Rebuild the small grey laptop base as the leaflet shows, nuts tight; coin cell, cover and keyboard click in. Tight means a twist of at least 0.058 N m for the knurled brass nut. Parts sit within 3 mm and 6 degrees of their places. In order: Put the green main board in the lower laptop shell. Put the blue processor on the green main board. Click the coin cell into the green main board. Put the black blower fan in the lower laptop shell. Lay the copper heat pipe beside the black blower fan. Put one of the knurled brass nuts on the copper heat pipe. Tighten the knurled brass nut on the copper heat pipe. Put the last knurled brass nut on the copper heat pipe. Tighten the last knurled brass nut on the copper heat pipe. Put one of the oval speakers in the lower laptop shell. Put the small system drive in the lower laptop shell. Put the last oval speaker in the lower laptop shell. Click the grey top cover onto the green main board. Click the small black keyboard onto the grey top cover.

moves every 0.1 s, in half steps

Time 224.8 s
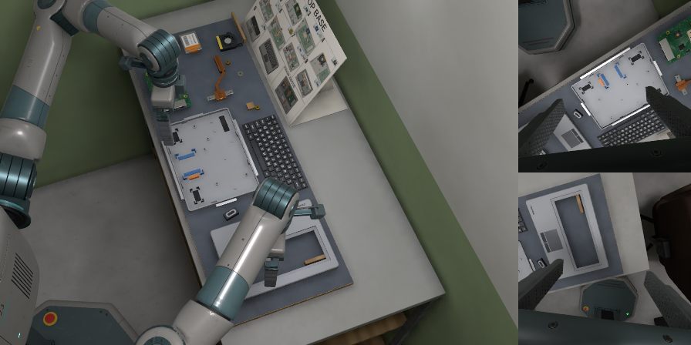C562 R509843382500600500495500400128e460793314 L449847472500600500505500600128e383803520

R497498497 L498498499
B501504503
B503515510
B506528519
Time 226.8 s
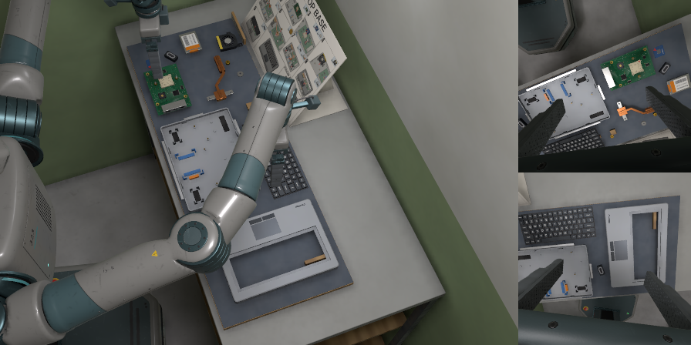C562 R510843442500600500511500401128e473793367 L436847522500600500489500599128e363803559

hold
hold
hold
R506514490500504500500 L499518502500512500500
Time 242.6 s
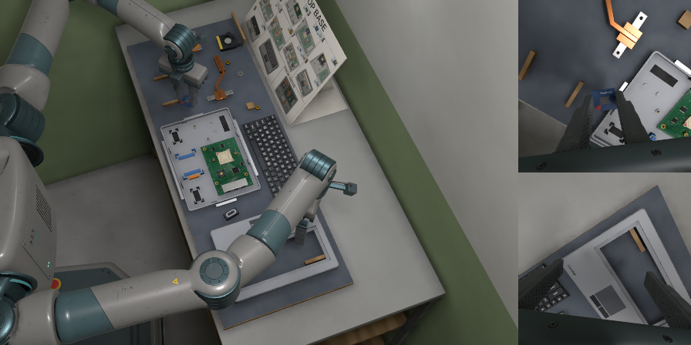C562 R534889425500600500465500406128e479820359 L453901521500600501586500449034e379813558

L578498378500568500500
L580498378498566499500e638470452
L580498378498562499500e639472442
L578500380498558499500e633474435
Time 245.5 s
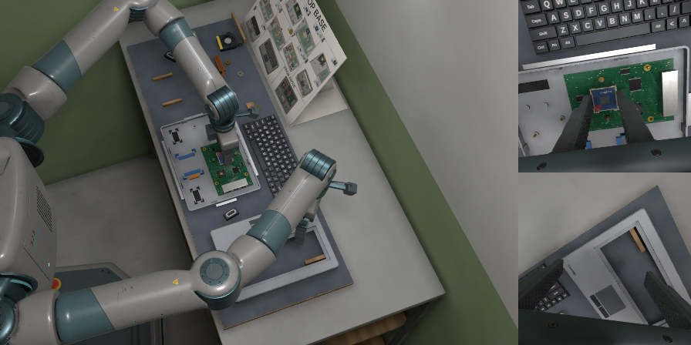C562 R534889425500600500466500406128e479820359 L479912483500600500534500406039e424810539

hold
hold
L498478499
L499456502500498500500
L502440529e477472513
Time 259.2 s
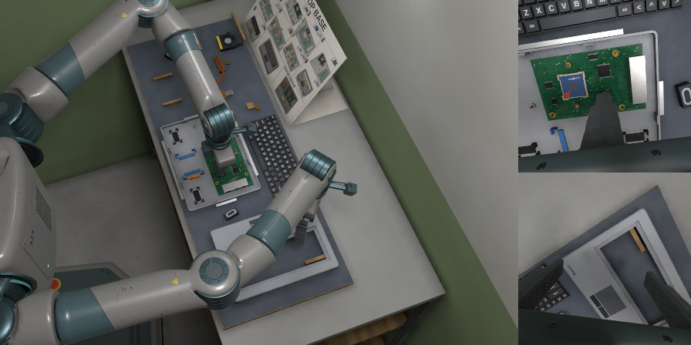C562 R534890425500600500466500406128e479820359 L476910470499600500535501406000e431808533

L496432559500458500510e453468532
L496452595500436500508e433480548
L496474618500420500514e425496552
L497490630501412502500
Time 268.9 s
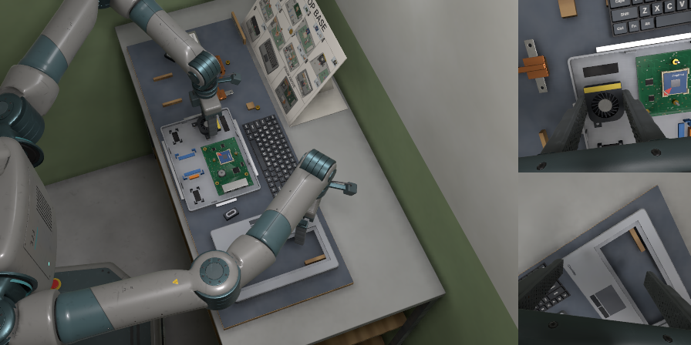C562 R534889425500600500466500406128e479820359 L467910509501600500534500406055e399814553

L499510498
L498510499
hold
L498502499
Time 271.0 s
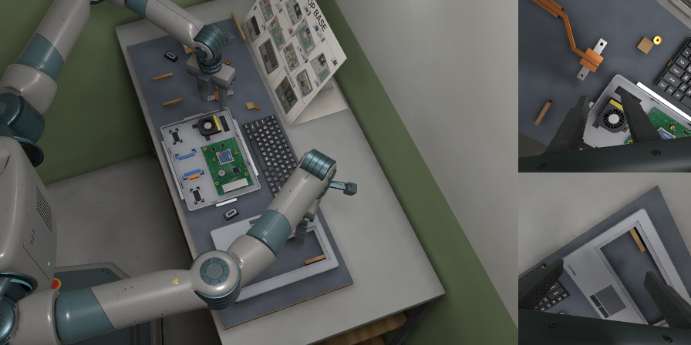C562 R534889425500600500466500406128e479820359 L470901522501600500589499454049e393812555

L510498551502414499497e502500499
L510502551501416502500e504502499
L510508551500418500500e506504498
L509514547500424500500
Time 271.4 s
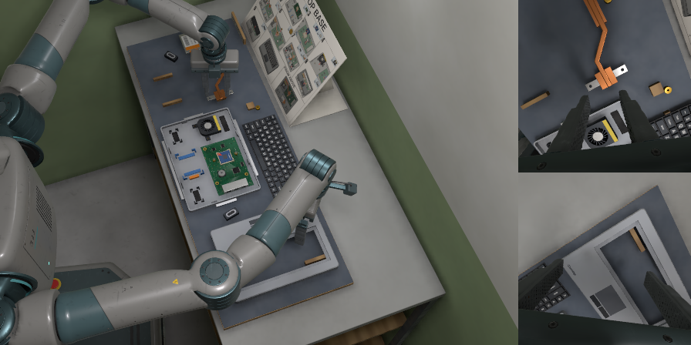C562 R534890425500600500466500406128e479820359 L472902532500600500600500507046e393812555

L508520541502434499500
L504524528502452499500
L502524516502470499500
L500518506
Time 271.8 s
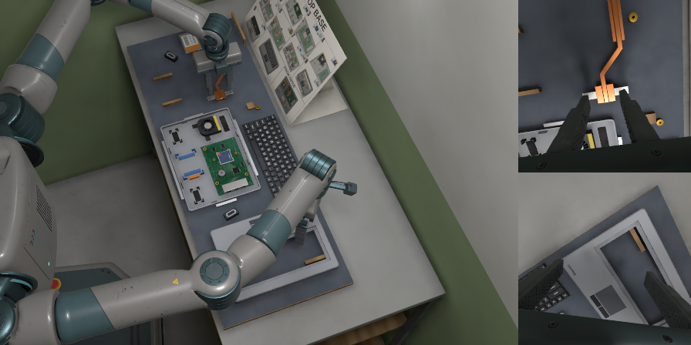C562 R534889425500600500466500406128e479820359 L473906537500600500594500533046e393813555

hold
hold
hold
hold
L499510496
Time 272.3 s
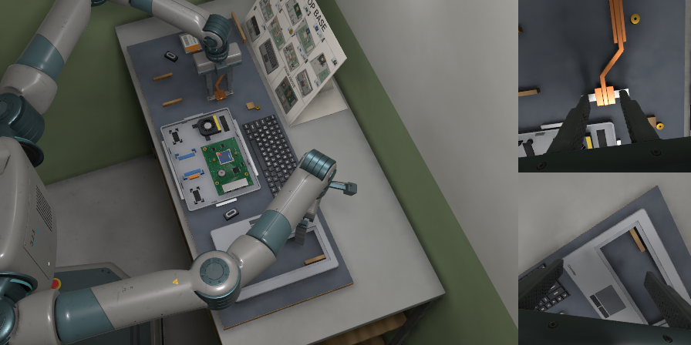C562 R534889425500600500465500406128e479820359 L473907537500600501594500534046e394814555

L501522496498500501500
L501528496
L499524498
L499514498
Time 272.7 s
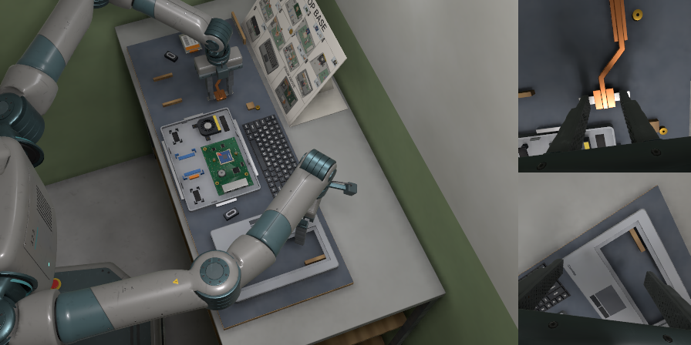C562 R534890425500600500466500406128e479820359 L474912537500600500594501534046e395815554

hold
hold
L497498497500500500460
L497498497500500500460
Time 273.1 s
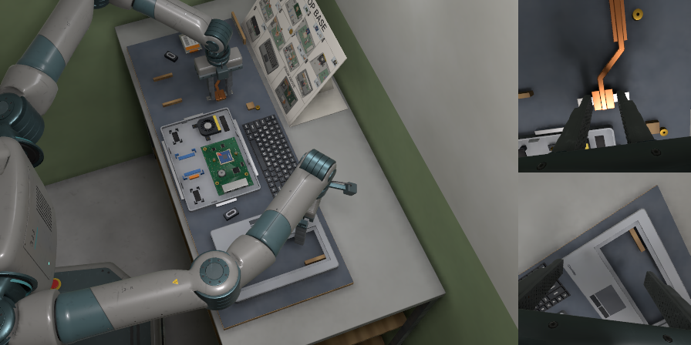C562 R534889425500600500466500406128e479820359 L474912537500600500594500534031e395815554

L498498499500500500461
hold
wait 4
L498474499
L499450496e500484500
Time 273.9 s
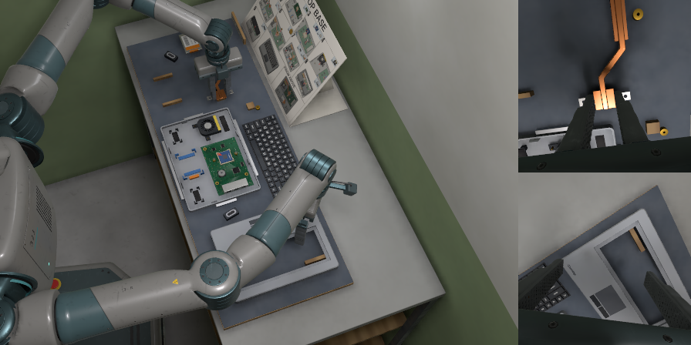C562 R534890425500600500466500406128e479820359 L474912537500600499594501534031e395815554

L501426481e499472498
L502422462
L504438426
L509458392
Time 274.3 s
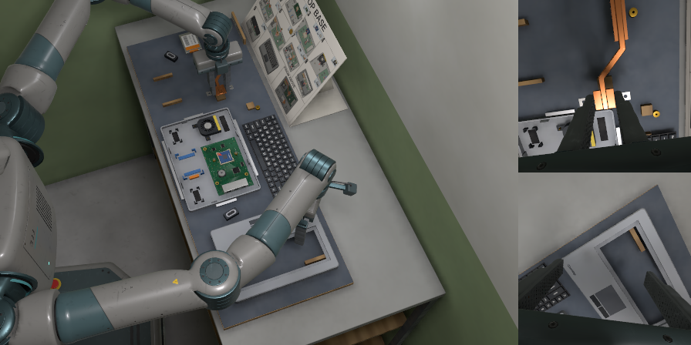C562 R534889425500600500466500406128e479820359 L474900532500600500594500534031e394811554

L510480368
L512492357502500499500e574480469
L510496354e581478463
L510498354
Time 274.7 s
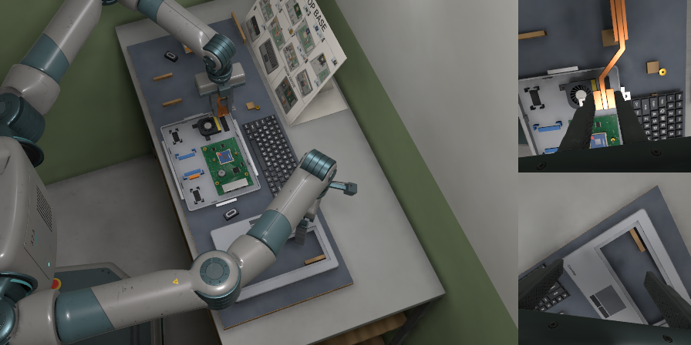C562 R534889425500600500465500406128e479820359 L476898513500600500594500534031e405808550

L510502358
L510510366
L507524392
L505536424e560510462
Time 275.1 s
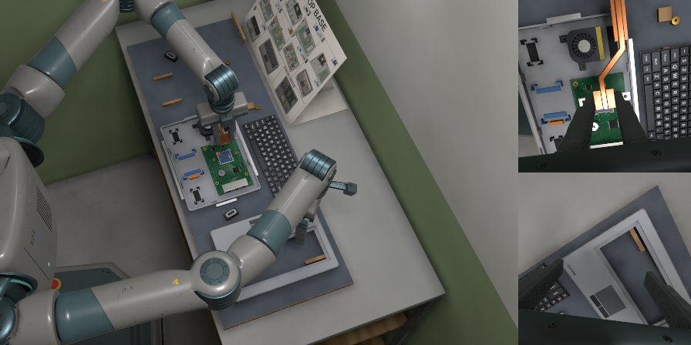C562 R534889425500600500466500406128e479820359 L479900488500600501594500535031e418807542

L501538458
L499530482
L498518494500498500500
hold
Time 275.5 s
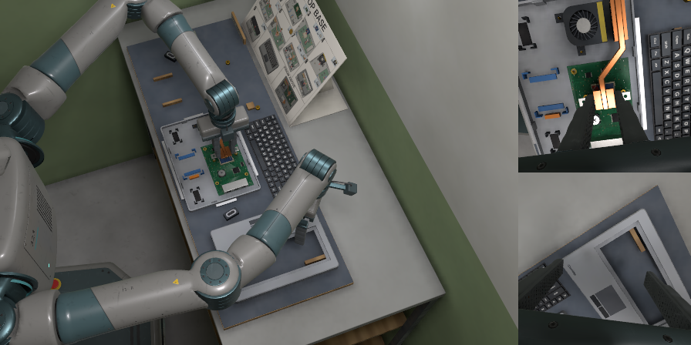C562 R534889425500600500466500406128e479820359 L479906483500600500594500535031e423808540

hold
hold
hold
hold
L498498499
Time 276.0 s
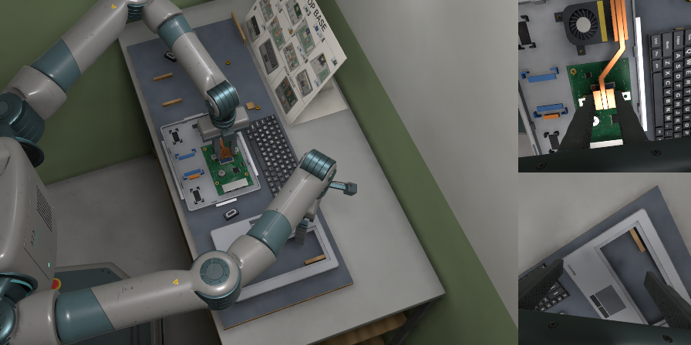C562 R534889425500600500465500406128e479820359 L479906483500600500594500535031e423809539

L497504497500502500500
L497508497
L497512497
L498512499
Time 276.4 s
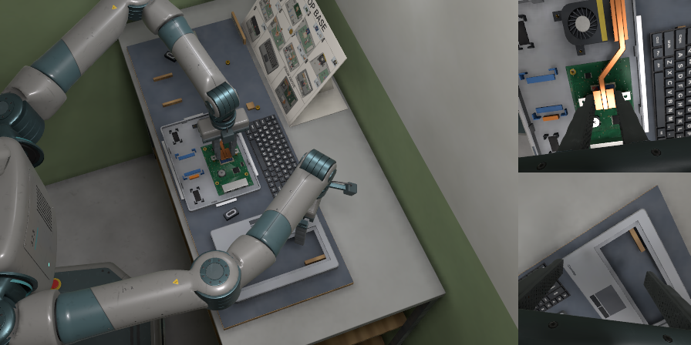C562 R534889425500600500465500406128e479820359 L479908483500600500594500534031e423809539

L498512499
L498512499
L499512498
L499510498
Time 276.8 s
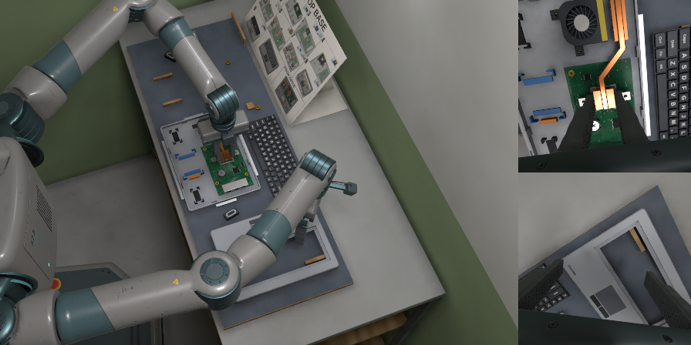C562 R534889425500600500466500406128e479820359 L479911483500600500594500534031e424811539

hold
L498500499500500500510
L497500497500500500505
hold
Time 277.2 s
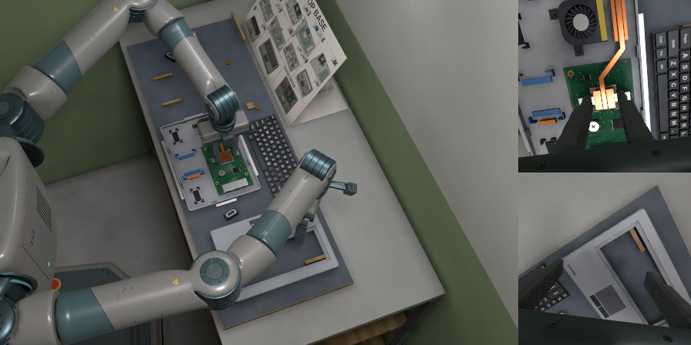C562 R534889425500600500466500406128e479820359 L479911483500600500594500534036e424811539

hold
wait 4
L498476499
L497456505500498500500
L498442530500488500500
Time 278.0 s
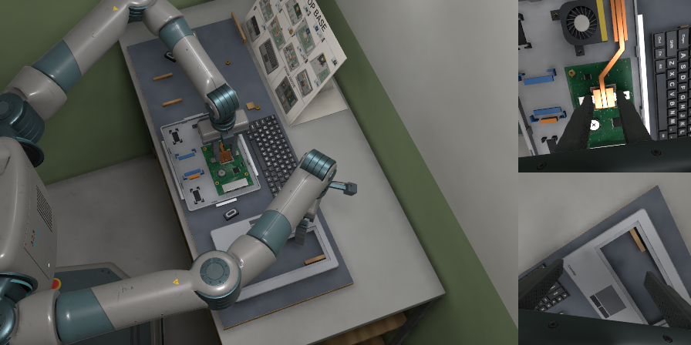C562 R534890425500600500466500406128e479820359 L479910483500600500594500534036e423810540

L497446561500476500500e456478527
L498460596500462500500e443490535
L496476619500452500497e438498536
L498490634500444500500e434506537
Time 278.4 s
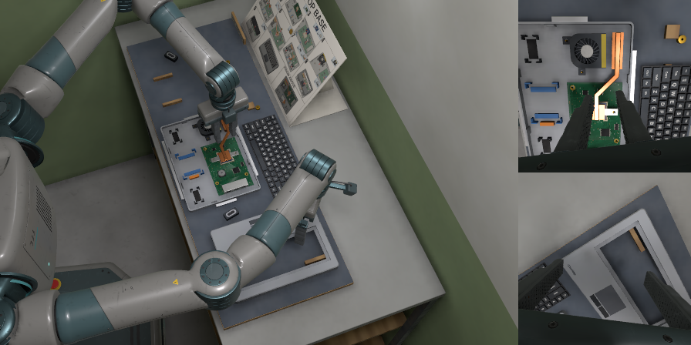C562 R534889425500600500466500406128e479820359 L479901497500600500586500551035e414808545

L497496636502440499497
L497498636502436499500
L497496636502434499500
L497496636502432499500
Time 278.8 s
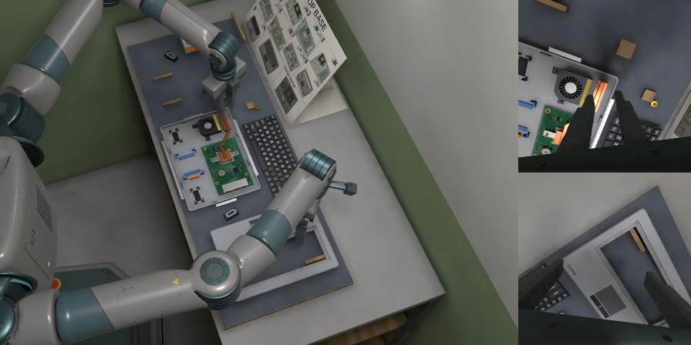C562 R534889425500600500465500406128e479820359 L479901520500600499562500578032e403810551

L498498638502434499497e466506514
L498498638502434499500
L498498638502436499500
L497496636502438499500
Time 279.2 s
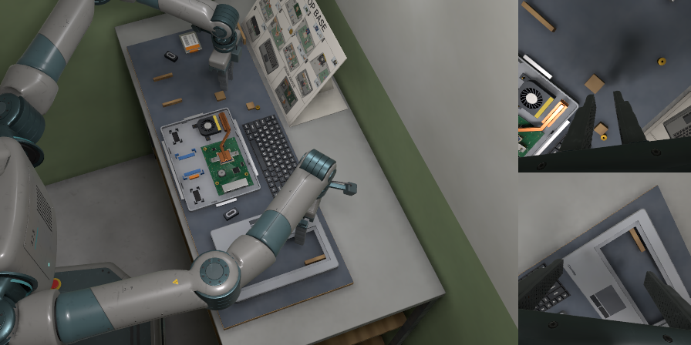C562 R534889425500600500466500406128e479820359 L479901543500600499529501596029e397811553

L496500634502442499500
L496508624502450499500e510508497
L496520605502460499500
L497528571502472499500
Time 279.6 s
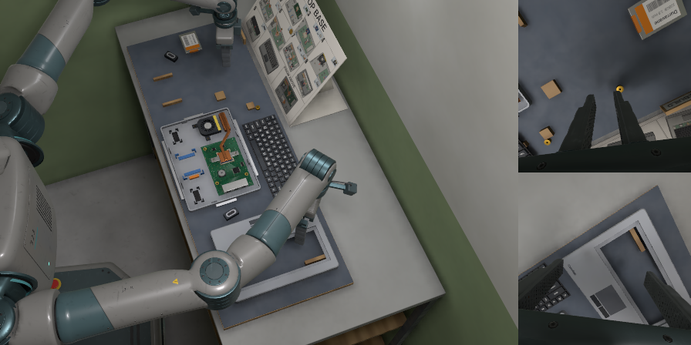C562 R534889425500600500466500406128e479820359 L478903564500600499499501600029e396813554

L499532540502484499500
L498522515502492499500
hold
hold
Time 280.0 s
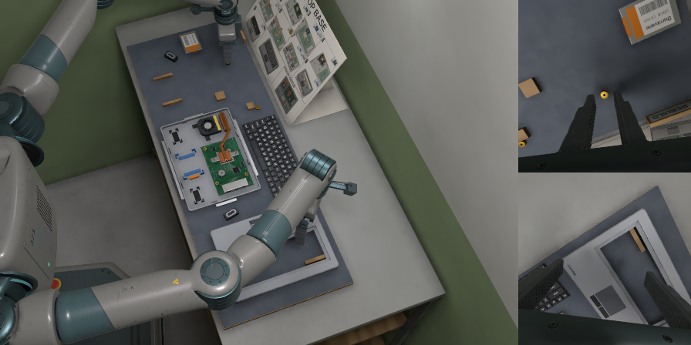C562 R534890425500600500466500406128e479820358 L478907569500600499491501600029e398815553

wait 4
L499496496
hold
hold
L501514496
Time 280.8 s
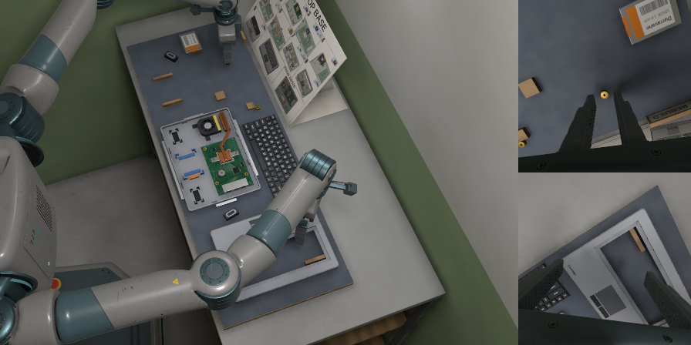C562 R534889425500600500466500406128e479820359 L479907569500600500491500600029e398815553

L501530498
L501540498
L499534498
L497522497
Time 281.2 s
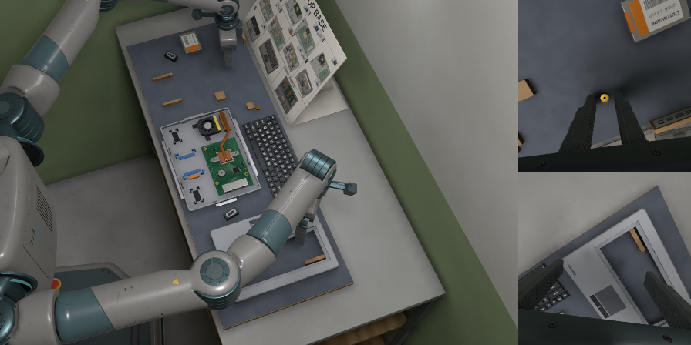C562 R534890425500600500466500406128e479820359 L479913569500600500491500600029e400817553

hold
hold
L498496499502500499471
hold
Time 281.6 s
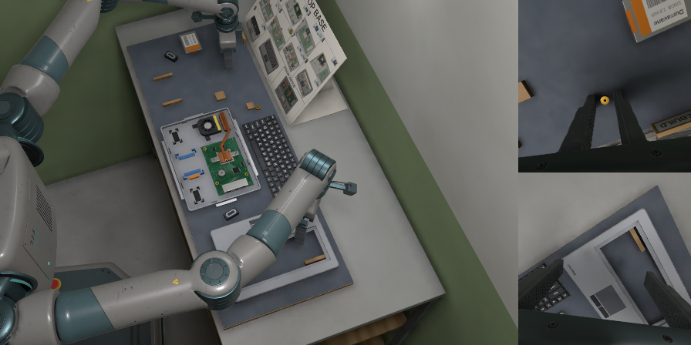C562 R534889425500600500466500406128e479820359 L479915569500600500491500600018e400818553

hold
hold
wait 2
L497474497
L498452494500498500500
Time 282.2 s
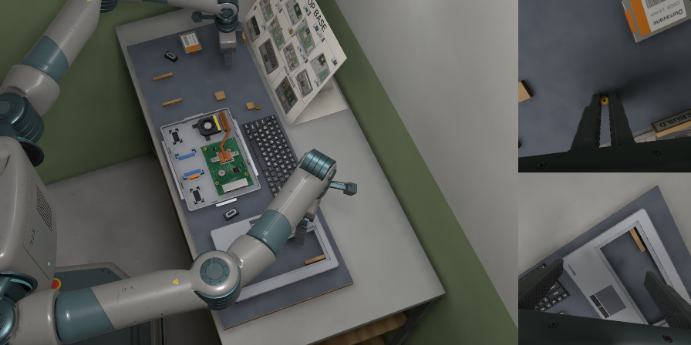C562 R534889425500600500466500406128e479820359 L479914569500600500491500600012e399817553

L498430484500492500500
L496424466500484500500e494470502
L492438429500468500500e490472503
L489458395500454500500e488474501
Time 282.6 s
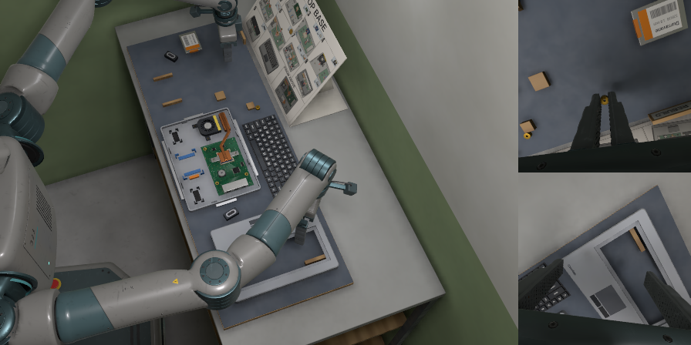C562 R534889425500600500466500406128e479820359 L479903565501600501483499598012e396813554

L486478371498442501500
L485490361498434501500
L484494357498428501500
L486498354498424501500
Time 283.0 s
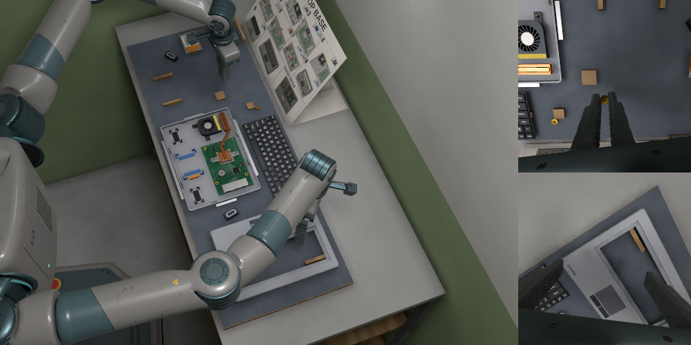C562 R534889425500600500465500406128e479820359 L477901543501600501449499586012e394810554

L486498354498422501500e537484485
L486498354498420501500
L486498354498420501500
L484498355498420501500
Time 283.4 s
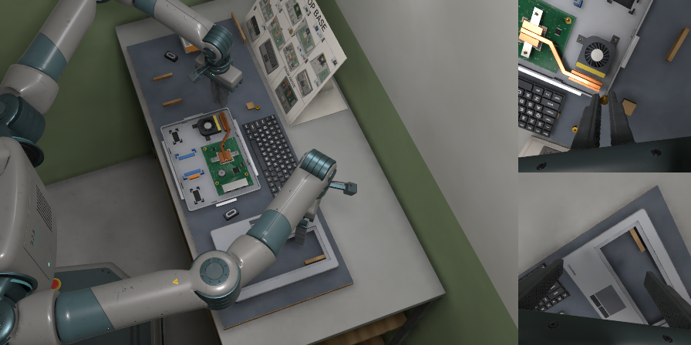C562 R534889425500600500466500406128e479820359 L475901519500600501417500555012e400808552

L484498355498422501500e561486472
L484498357498426501500e569486466
L487500358498432501500e576484460
L487506366498438501500e579492455
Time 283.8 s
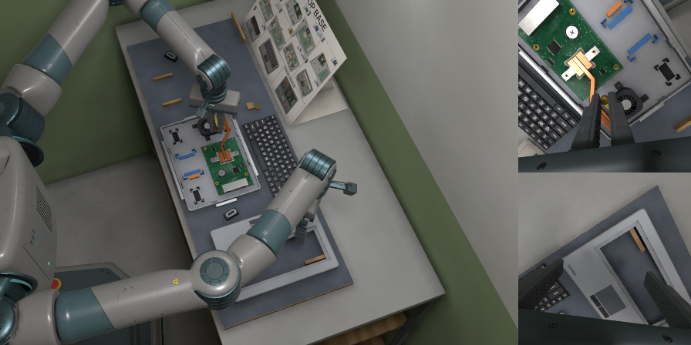C562 R534889425500600500466500406128e479820359 L473901496500600501401500515012e411805547

L490516391498450499500e569498458
L490528420499464498500
L493530452
L493528477
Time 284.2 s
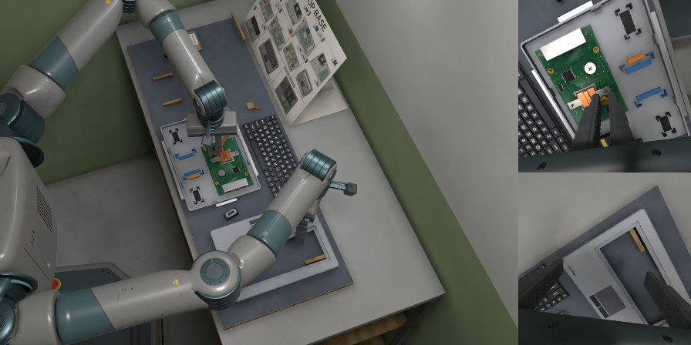C562 R534890425500600500466500406128e479820359 L471905481500600500400500492012e420805541

L498516492498496501500
hold
hold
hold
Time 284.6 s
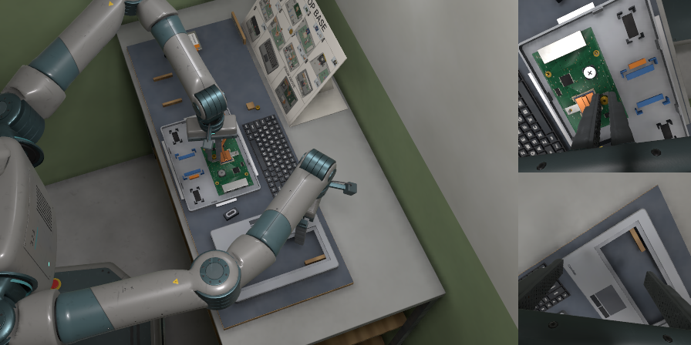C562 R534889425500600500466500406128e479820359 L471907480500600499400500490012e421806540

hold
L498502499
L498506499502500499500
L498510499
L498510499
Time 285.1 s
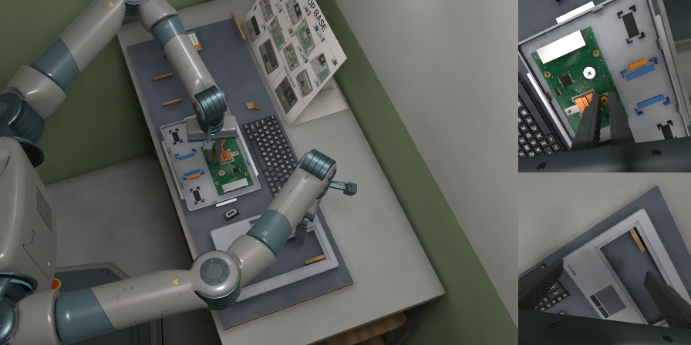C562 R534889425500600500465500406128e479820359 L471908480500600500400500490012e421807540

L498510499
L498510499
hold
L499498498
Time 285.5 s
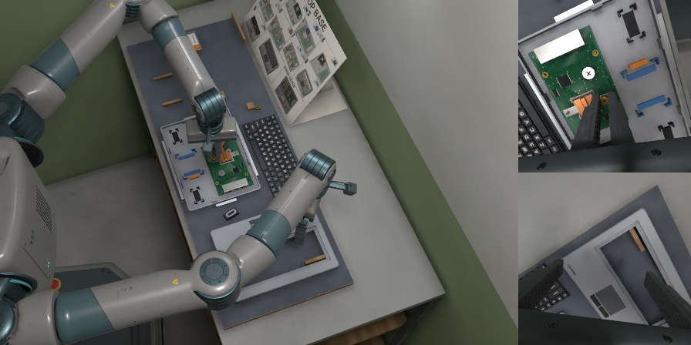C562 R534889425500600500466500406128e479820359 L471910480500600500400500490012e422808540

L499492498
hold
hold
hold
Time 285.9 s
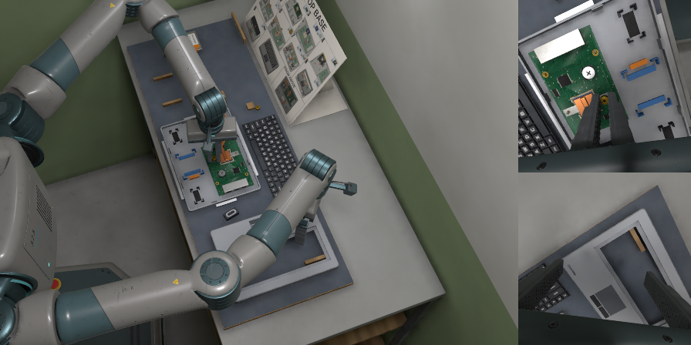C562 R534890425500600500466500406128e479820359 L471909480500600500400500490012e422808540

hold
L498492499
L498486499
L498488499
L499494498
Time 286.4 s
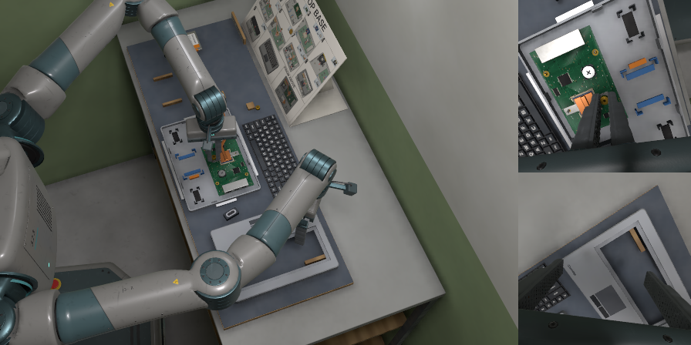C562 R534889425500600500466500406128e479820359 L471908480500600500400500490012e421807541

L499500498
hold
hold
hold
L497498497
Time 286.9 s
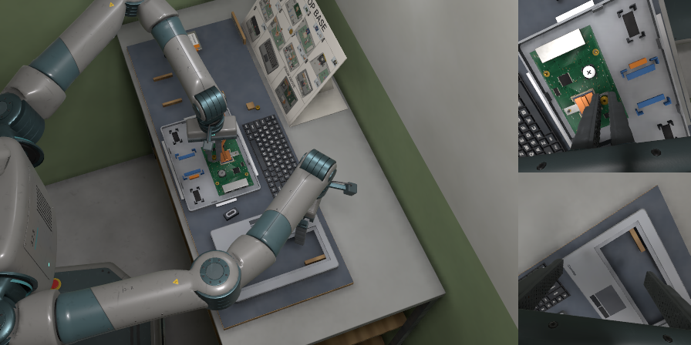C562 R534889425500600500466500406128e479820359 L471908480500600500400500490012e421807540

L497502497499500498500
L497506497
L497510497
L497510497
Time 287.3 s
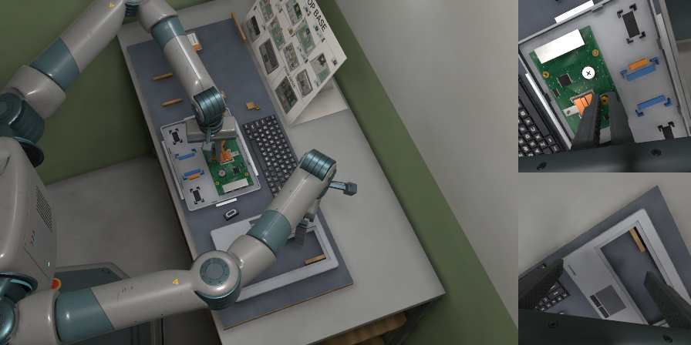C562 R534889425500600500466500406128e479820359 L471909480500600500400500490012e421808541

hold
hold
hold
hold
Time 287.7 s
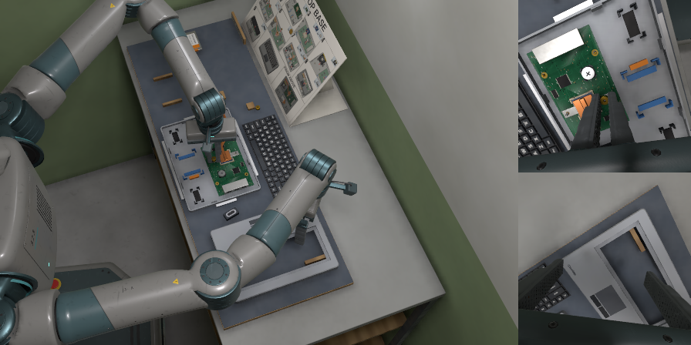C562 R534889425500600500466500406128e479820359 L471910480500600500400500490012e421809541

L499498496500546500500
L499498496500590500500e505496496
L499498496500624500500
L499498498502634499500
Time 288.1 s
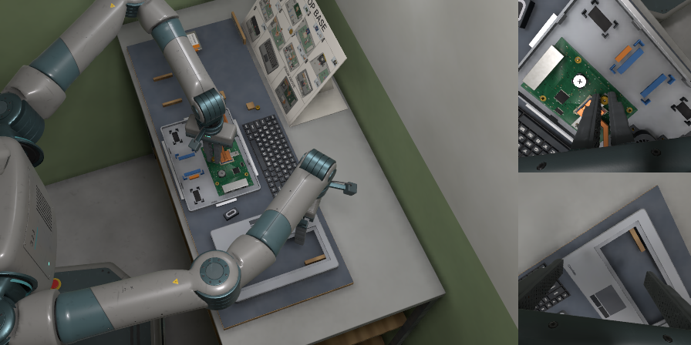C562 R534889425500600500466500406128e479820359 L471910480500600500407500538012e422808540

L499498498502638499500e505496496
L498498499500640500500
L498498499500640500500e507494494
L498498499500640500500
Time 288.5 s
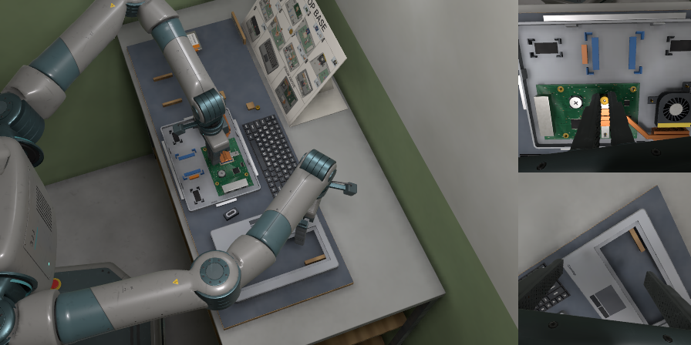C562 R534889425500600500465500406128e479820359 L471910480501600500454501589012e422807540

L498498499502638499500
L498498499502638499500e507496494
L498498499502638499500
L498498499502640499500
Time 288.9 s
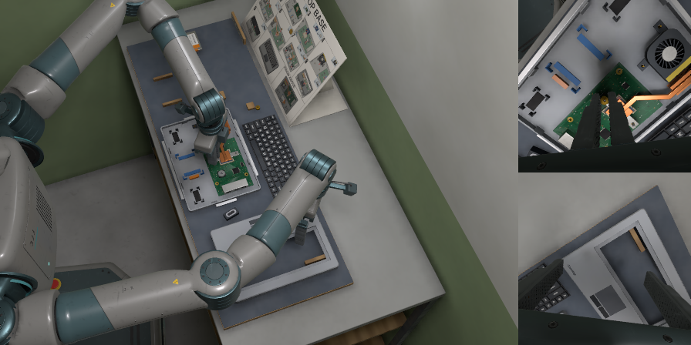C562 R534890425500600500465500406128e479820359 L471910480501600500540500592012e422807540

L499498498502640499500e505496496
L499498498502640499500e501514502
L499498498502640499500
L498498499502640499500
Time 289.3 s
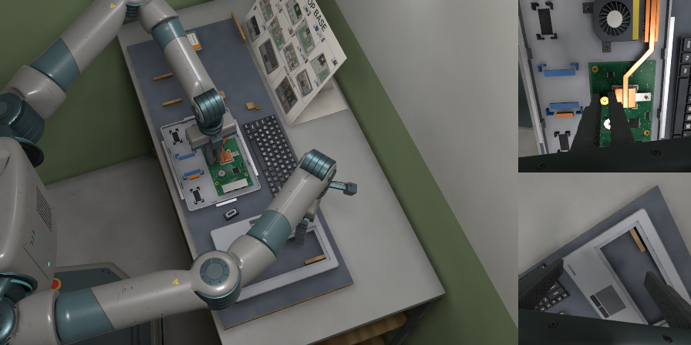C562 R534890425500600500466500406128e479820359 L471910480501600500594499534012e422808540

L498498499502640499500
L498498499502638499500
L499498498502638499500e505496496
L499498498502640499500
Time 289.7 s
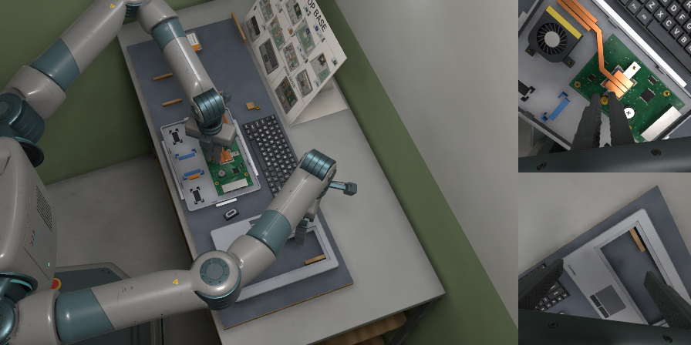C562 R534889425500600500466500406128e479820359 L471910480501600500590499457012e421809541

L499498498502640499500
L499498498502640499500e507494494
L499498498502640501500
L499496498502640501500
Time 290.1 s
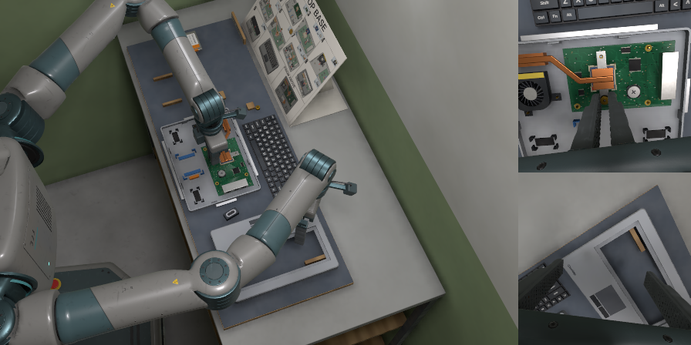C562 R534889425500600500466500406128e479820359 L471910480501600500531500405012e422807540

L499496498502640501500e504496499
L499496498500638500500
L498498499500638500500e503496497
L498498499500632500510
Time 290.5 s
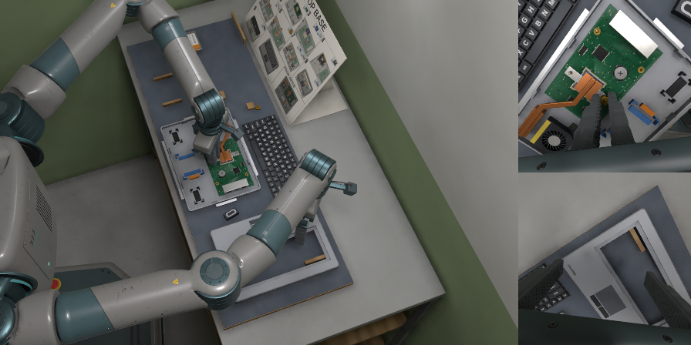C562 R534890425500600500466500406128e479820359 L471910480501600500454501411012e422807540

L498498499500596500509
L497498497500554500500
hold
L497498497500502500500
